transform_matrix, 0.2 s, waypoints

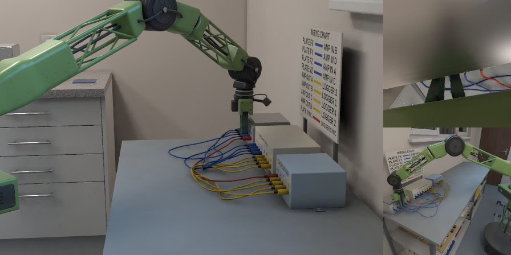R 1107 3 31, -1 1 -100, -63 -78 0, 12. Base. Camera -441 -1418 538, 66 72 -22, 74 -68 -1
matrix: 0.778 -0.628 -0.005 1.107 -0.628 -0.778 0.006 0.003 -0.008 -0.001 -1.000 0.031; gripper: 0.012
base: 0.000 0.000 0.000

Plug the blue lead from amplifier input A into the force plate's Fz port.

matrix: 0.783 -0.622 -0.001 1.107 -0.622 -0.783 0.002 0.002 -0.002 -0.001 -1.000 0.032; gripper: 0.023
